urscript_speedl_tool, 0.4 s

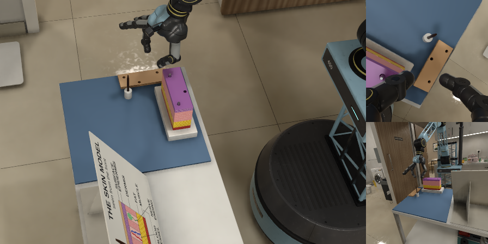R 8 1245 1204, -29 96 -1, -66 -19 73, 38, tips 0 -32 176, 30 124 157, 0 29 178, -30 124 157. Camera 2237, 6 79 61, 100 -7 0

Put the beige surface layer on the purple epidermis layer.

speedl(in_tool([-0.030, 0.096, 0.090, -0.15, 0.24, 1.01]), a=5)
rq_move(191)
set_thumb([0.000, 0.000, 0.000])
set_index([0.000, 0.000, 0.000])
set_middle([0.000, 0.000, 0.000])
set_ring([0.000, 0.000, 0.000])
